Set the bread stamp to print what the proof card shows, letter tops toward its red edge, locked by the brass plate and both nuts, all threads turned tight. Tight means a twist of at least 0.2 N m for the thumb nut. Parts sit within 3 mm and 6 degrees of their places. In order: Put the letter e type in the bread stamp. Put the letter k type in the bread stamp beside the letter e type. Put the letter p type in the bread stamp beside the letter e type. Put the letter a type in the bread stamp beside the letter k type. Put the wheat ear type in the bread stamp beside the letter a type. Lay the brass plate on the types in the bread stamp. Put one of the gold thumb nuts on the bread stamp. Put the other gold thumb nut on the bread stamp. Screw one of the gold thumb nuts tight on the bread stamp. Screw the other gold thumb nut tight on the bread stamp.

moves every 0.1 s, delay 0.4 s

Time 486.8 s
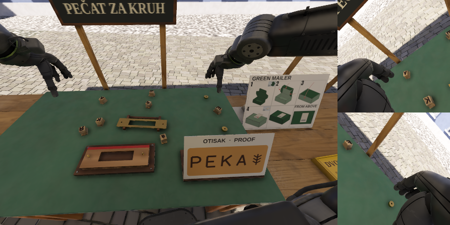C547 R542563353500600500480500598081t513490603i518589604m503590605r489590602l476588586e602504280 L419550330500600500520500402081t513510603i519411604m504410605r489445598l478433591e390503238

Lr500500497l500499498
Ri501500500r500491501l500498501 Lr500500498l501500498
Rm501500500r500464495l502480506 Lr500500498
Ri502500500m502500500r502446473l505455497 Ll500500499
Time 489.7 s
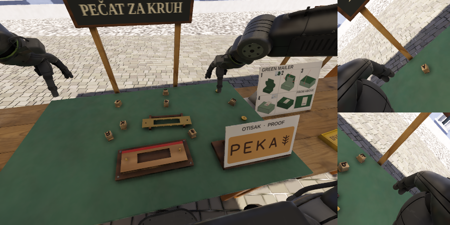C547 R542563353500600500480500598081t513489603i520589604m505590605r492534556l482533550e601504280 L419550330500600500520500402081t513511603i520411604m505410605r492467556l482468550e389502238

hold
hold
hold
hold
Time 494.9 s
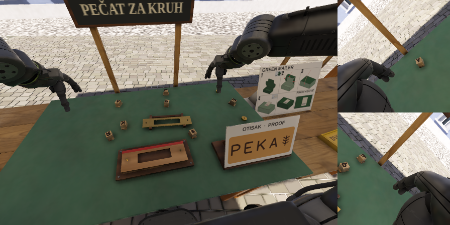C547 R542563353500600500480500598081t513489603i520589604m505590605r492534556l482533550e602504280 L419564329500600500520500402081t513511603i520411604m505410605r492467556l482468550e379522244

R508499495t500505501i500492501m500495500
R517498492t500510501i500487501m500489500
R530498486t500511501i500486501m500488500
R542497482t500513500i500489500m500488500
R555498477t500512500i500496500m500488500
R564499475t500505500i500496500m500495500
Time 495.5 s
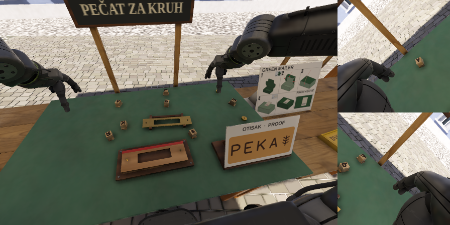C547 R543563353500600500480500598081t513490603i520587605m505589605r492534556l482533550e603504279 L419564328500600500520500402081t513511603i520411604m505410605r492467556l482468550e379522244

R559502477t500505500i500497500m500495500
R549505482t500508500i500496500r500500499l500500499e529569479
R538506487t500502500i500499500r500501500l501500500e515540482
R534506489t500506500i500496500m500496500
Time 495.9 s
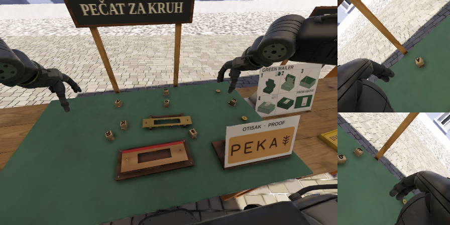C547 R555562348500600500480500598055t513505604i520572606m505574605r492534556l482533550e614513271 L419564328500600500520500402081t513511603i520411604m505410605r492467556l482468550e379522244

R543511491499497498500t500498500i500500499m500499500r500500501
R556519494499493499500i500500499
R562530506500486499500i500502500
R558539521500480500500m500501500r500500499
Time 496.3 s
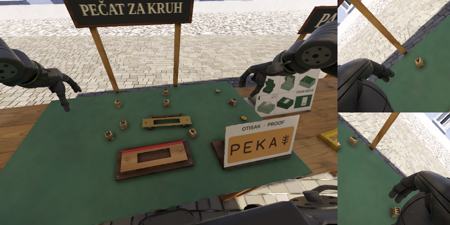C547 R572563342499600501480499598044t513512605i520569606m505569605r492534555l482533550e625535262 L419563329500600500520500402081t513511603i520411604m505410605r492467556l482468550e379522244

R544545538501477499500
R529547550501476499500
R514547559501478499500
R503544563501481499500
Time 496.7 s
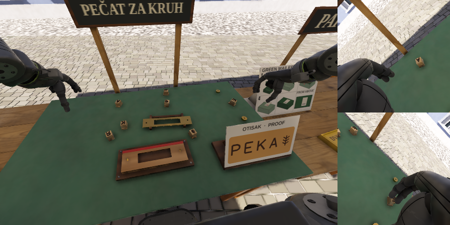C547 R589569341499600500473500596045t513511605i520568605m505568605r492534556l483533550e626531251 L419564329501600500520500402081t513511603i520411604m505410605r492467556l482468550e380522244

R494540564500485499500e467566576
R489535563500489499500e458550573
R486529557500492499500e456530565
R485523549501494499500e457518556
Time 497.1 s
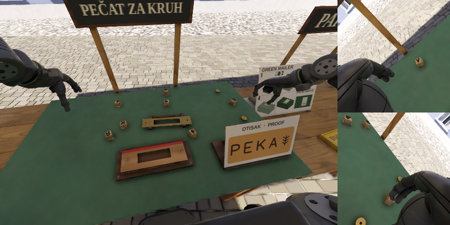C547 R601584356499600500449500586046t513510605i520569605m505568605r492534555l483532550e626546264 L419564329500600500520500402081t513511603i520411604m505410605r492467556l482468550e379522244

R487516538
R489511529501498499500
R492507518
hold
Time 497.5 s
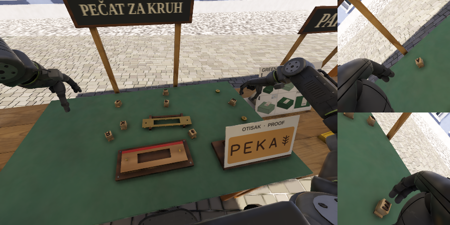C547 R599597377499600499436500577046t513510605i520569605m505568605r492534555l483532550e614564287 L419564328500600500520500402081t513511603i520411604m505410605r492467556l482468550e379522243

R497500503
hold
hold
hold
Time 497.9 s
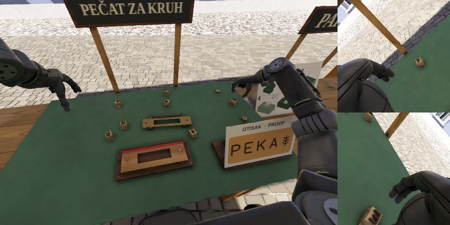C547 R596602388499600500433500575046t513510605i520569605m505568605r492534555l483532550e603566300 L419564328500600500520500402081t513511603i520411604m505410605r492467556l482468550e379522243

hold
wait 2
R499498498
hold
hold
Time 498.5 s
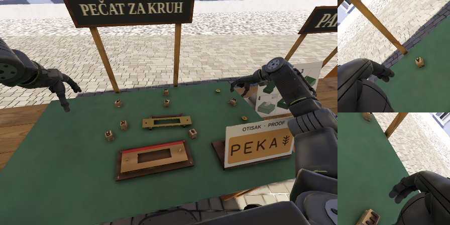C547 R595602389500600500434500575046t513510605i520569605m505568605r492534555l483532550e602566301 L419564328500600500520500402081t513511603i520411604m505410605r492467556l482468550e379522243

R500499498
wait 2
R499507497t500502500i500497500m500498500
R499515497t500505500l500500499
R499524496t500502500i500498500l499500500
R500527497t500504500i500498500m500497500
R500527498t500499500i500499500m500499500
